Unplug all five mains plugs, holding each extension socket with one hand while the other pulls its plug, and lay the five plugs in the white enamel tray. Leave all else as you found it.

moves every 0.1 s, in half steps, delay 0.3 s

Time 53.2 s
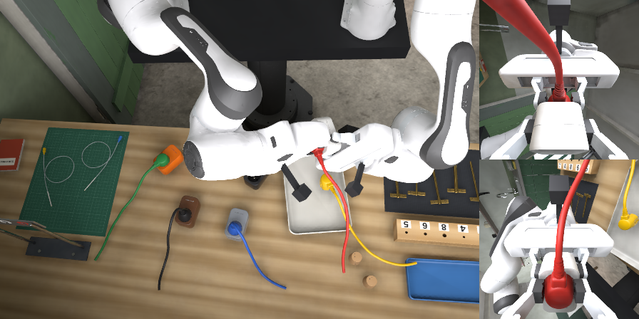C566 R522699343583548528450586502033e423668435 L525700346414450503550413498049e585652435

L498500500
hold
hold
hold
hold
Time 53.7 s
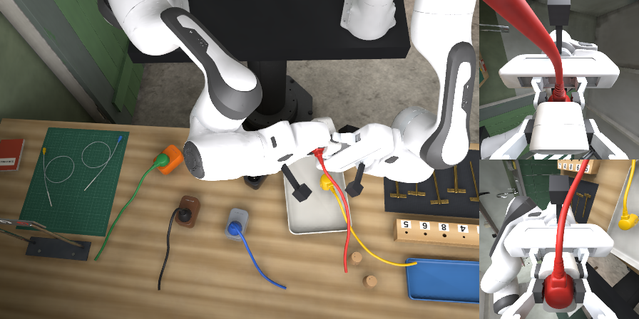C566 R522699343583548528450586502033e423669434 L525700346414450503550413498049e585652435

R488492497
R474486491
R465480488
R463482484
R463482482
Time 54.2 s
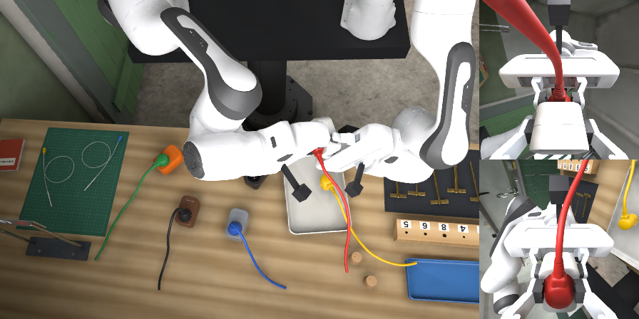C566 R521699343583548528450586502033e422668435 L524700346414450504550413498049e585652435

R463482480
R463482478
R461482478
R459482476
R459480476
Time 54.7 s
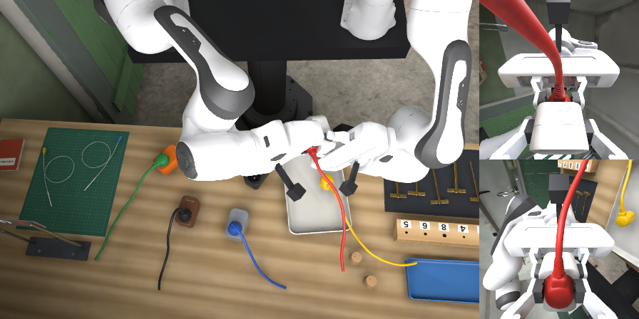C566 R519697343583547529450587502033e421667435 L521698346414450504550414498049e584652436

R457480474
R455478474
R453478474
R476488491
R490494497
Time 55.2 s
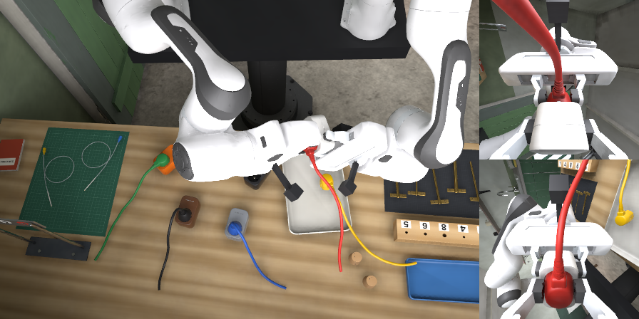C566 R513694340584548528450587502033e419667434 L524700346413450503550413498049e585652435

hold
hold
hold
hold
hold
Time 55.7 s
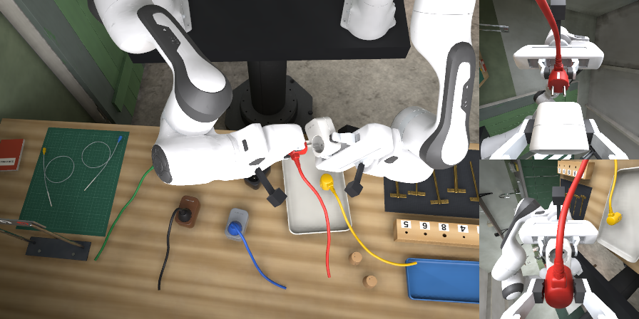C566 R509693338583548528450587502033e418668434 L525700346414450503550413498049e585652435

hold
hold
hold
hold
hold
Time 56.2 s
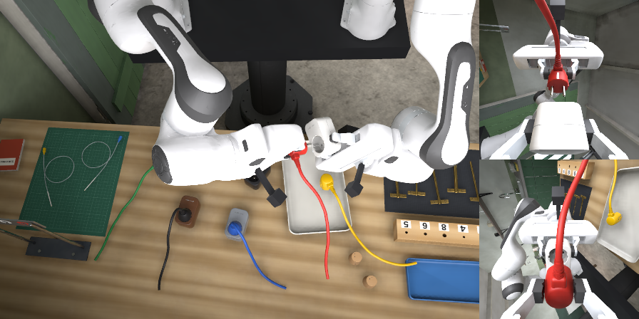C566 R509693338583547528450587502033e418668434 L525700346414450503550413498049e585652435

R496512492496500502500 L518500499
R491526484492500508500 L542500500
R499544482487500517500 L576500496
R509554486479498523500 L594500497
R515558487475498529500 L598500497
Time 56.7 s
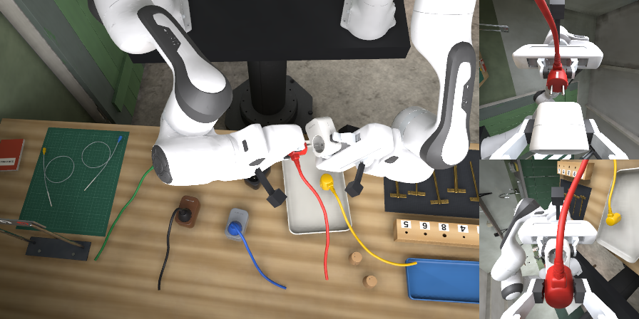C566 R509694337583549527449586500033e419669433 L527700346414450503550414498049e587652435

R515558489476500531500 L584500498
R515558489475500529500 L556498499
R516556491473498529500 L534500498
R514558491474498531500 L514502499
R516558491474500531500
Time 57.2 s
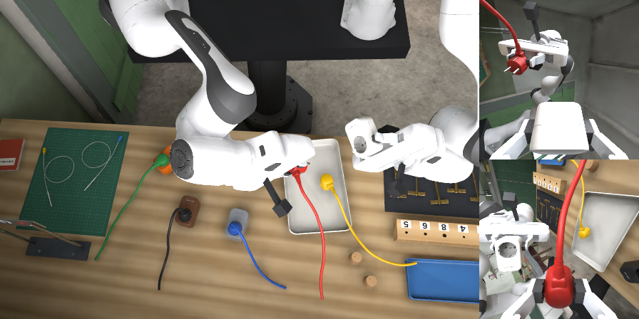C566 R511709333568572516430570485033e426671434 L550700345413450503550413498049e595654435

R516556491475500529500 L500498500
R514558491475500529500 L500498500
R512558493473500529500
R512558493474498531500
R512558493474498531500
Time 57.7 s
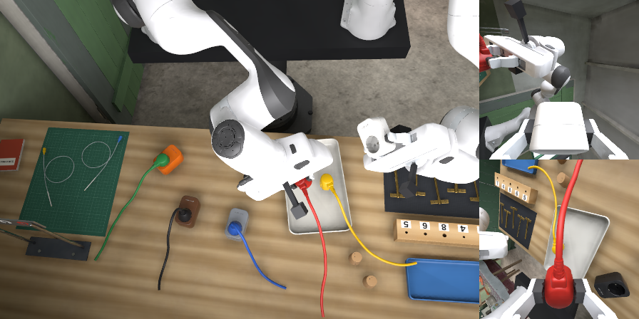C566 R515725331545589499414543470033e435673437 L553700345414450503550413498049e596654435

R512562493473500529500
R508568496477500525500
R506576496481498521500
R504580498489498513500
R502572500
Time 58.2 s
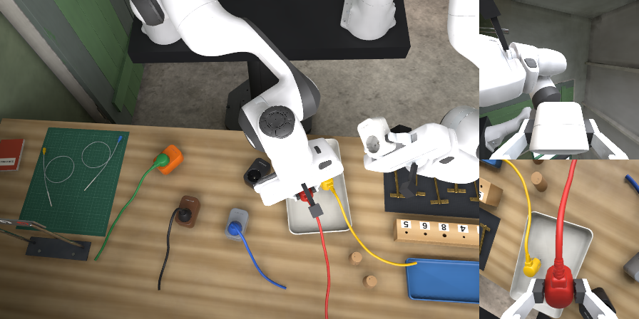C566 R518743329517596476407507463033e444677440 L553700345414450504550413498049e596654435

R500552500
R500534500
R500514500
R500506500500500500519
hold
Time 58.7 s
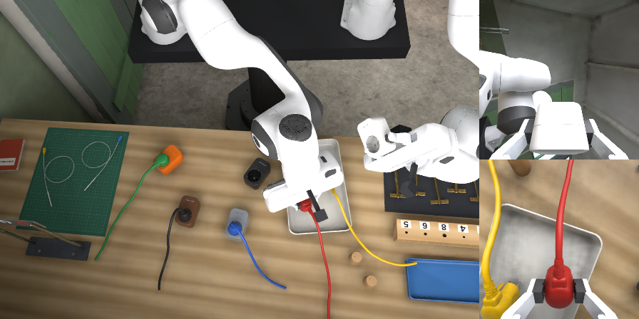C566 R518759328512595471407500462033e447686439 L553700345414450503550413498049e596654435

hold
hold
hold
R500502500
hold
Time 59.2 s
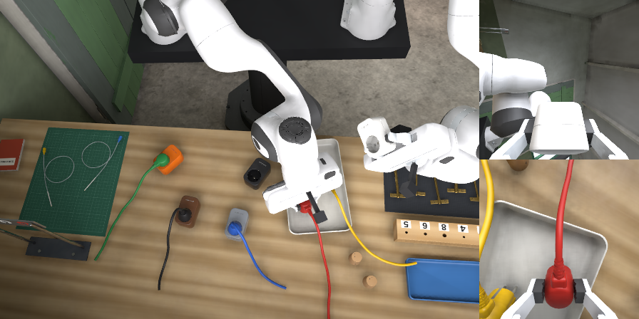C566 R518760328512595471407500462048e447686439 L553700345414450503550413498049e596654435

hold
hold
R500482502
R498460506500502500518
R495430510504502494500
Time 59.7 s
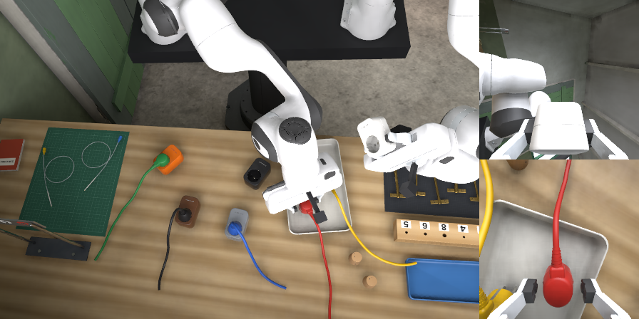C566 R518760328512595471407500462052e447686439 L553700345414450503550413498049e596654435

R493416516509500489500
R489416515517500481500
R491430518523500475500 L500500500
R487440515525502471500
R489440517525502471500
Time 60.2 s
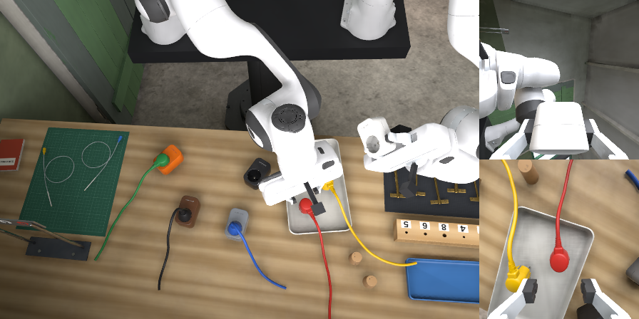C566 R517743332519595477408510463052e442672441 L553700345414450504550413498049e596654435

R489436519525502471500
R489438519527500471500
R487438519527500471500
R487440521525502471500 L496500500
R489438523525502471500 L480500501
